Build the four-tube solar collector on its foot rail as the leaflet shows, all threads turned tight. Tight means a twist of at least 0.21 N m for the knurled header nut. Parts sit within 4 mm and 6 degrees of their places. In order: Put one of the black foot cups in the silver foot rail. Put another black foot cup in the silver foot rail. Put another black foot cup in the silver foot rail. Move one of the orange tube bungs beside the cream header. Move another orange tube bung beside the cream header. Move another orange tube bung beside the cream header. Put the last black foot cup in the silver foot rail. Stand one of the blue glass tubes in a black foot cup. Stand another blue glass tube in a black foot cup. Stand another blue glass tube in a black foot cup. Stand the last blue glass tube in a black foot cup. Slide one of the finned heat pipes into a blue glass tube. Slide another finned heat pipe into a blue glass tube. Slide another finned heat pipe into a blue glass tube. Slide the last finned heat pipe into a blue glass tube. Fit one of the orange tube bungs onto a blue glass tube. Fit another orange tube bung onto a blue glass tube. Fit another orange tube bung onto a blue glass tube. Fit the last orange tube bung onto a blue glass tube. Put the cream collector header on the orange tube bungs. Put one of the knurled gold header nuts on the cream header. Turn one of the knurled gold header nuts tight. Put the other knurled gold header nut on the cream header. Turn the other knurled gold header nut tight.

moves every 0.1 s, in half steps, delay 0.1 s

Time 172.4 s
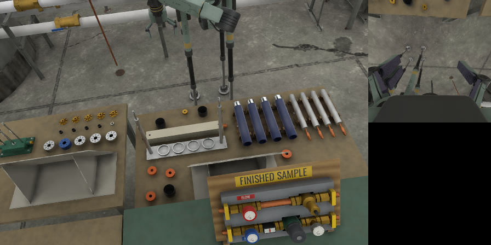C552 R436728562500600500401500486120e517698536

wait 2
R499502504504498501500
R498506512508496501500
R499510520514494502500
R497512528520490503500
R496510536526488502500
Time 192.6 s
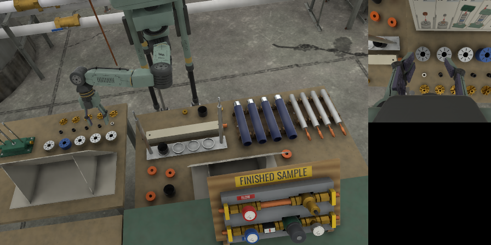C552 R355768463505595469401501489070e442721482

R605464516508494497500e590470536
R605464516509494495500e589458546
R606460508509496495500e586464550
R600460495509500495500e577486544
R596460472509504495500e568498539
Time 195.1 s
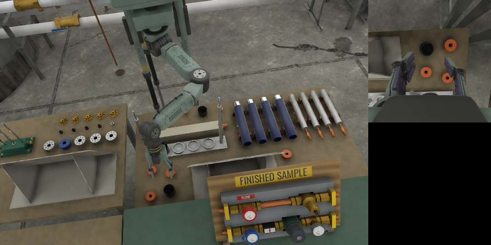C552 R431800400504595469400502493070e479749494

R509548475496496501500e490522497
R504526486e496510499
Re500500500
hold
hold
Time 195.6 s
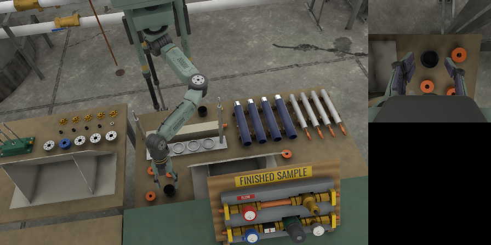C552 R434811394503594467400500490070e477754493

hold
hold
R500522502
R500542502
R500550502
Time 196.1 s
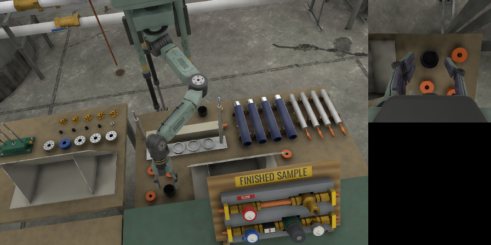C552 R434814395503594466400500490070e477755493

R500544502
R500536502
R500528500
R500516500
hold
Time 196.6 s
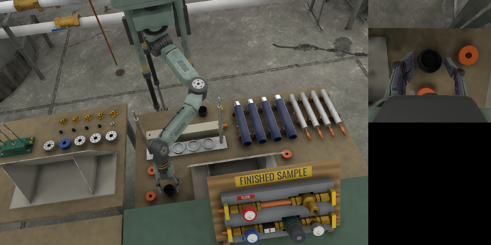C552 R434824395503594466400500490070e477761494

hold
R500498500498500500474
hold
R500500500
hold
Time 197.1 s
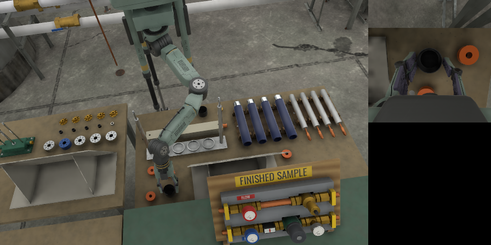C552 R434824395504594466400500490058e477762494

hold
hold
hold
hold
hold
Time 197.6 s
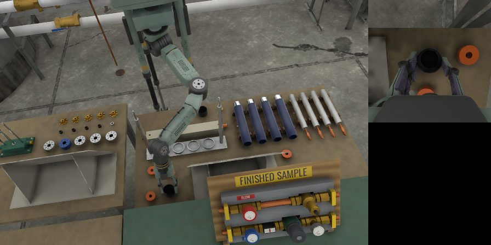C552 R434824395504594466400500490053e477762494

hold
R501468506e510476501
R504440517
R507432541
R511454568
R514474591e566490553
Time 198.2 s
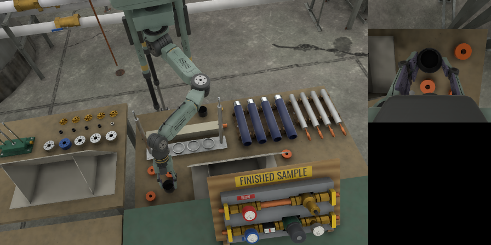C552 R434814399504594465400500490053e481757496

R517488603
R518494609
R518498611e558506568
R516498611e553502570
R516496611e551500573
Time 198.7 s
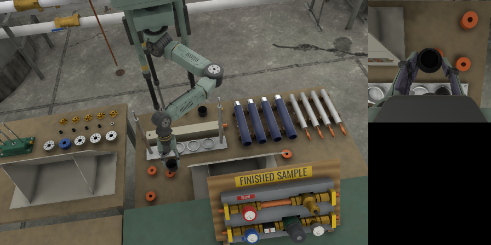C552 R438810425504593465400500490053e498757512

R516496609e545506574
R517498603e539502572
R513506584
R510514562
R506526533
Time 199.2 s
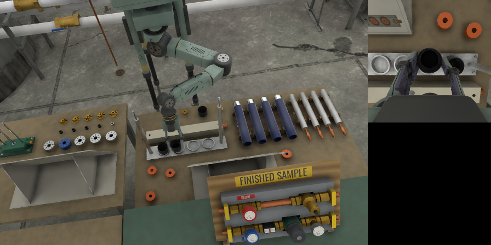C552 R442809451504593465400500490053e509758531

R502532512
R500524502
hold
R500500500
hold
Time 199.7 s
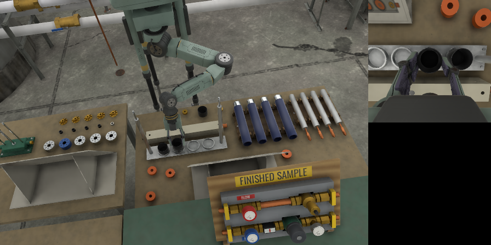C552 R443815456503594466400500490053e510761535

hold
R500504500
R500508500502500500500
R500510498
R498512498502498500500
R498512498
